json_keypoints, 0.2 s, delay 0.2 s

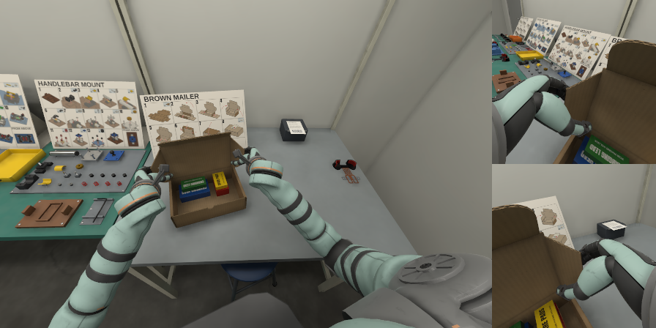R 542 -188 969, 65 47 -60, 58 -81 0, 43, tips 12 12 104, 17 69 105, 4 67 105. L 556 57 969, 61 -53 -59, -66 -75 -1, 44, tips 13 -12 105, 17 -69 104, 4 -67 105. Base. Head -22 40. Camera 126 -32 1392, 64 -29 -71, -37 -93 4
{"right": {"points": [463.5, -243.7, 1039.9, 523.8, -162.2, 968.5, 560.3, -213.4, 968.5], "thumb": [12.2, 12.5, 104.4], "index": [17.3, 69.4, 104.6], "middle": [3.6, 66.6, 105.1]}, "left": {"points": [482.8, 121.0, 1039.4, 534.7, 33.4, 968.3, 576.8, 81.2, 968.8], "thumb": [12.6, -11.9, 104.5], "index": [17.4, -69.0, 103.8], "middle": [3.8, -67.4, 105.0]}, "base": [0.0, 0.0, 0.000], "head": [-0.384, 0.697]}

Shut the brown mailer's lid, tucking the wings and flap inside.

{"right": {"points": [484.5, -286.5, 1056.6, 514.2, -203.7, 967.4, 566.9, -252.9, 968.5], "thumb": [12.8, 6.3, 104.5], "index": [17.3, 72.0, 105.4], "middle": [3.6, 71.9, 105.2]}, "left": {"points": [509.2, 160.9, 1055.2, 529.8, 75.0, 966.4, 587.6, 117.9, 967.4], "thumb": [12.4, -6.6, 104.5], "index": [17.9, -71.6, 105.5], "middle": [3.7, -72.2, 104.9]}, "base": [0.0, 0.1, 0.000]}
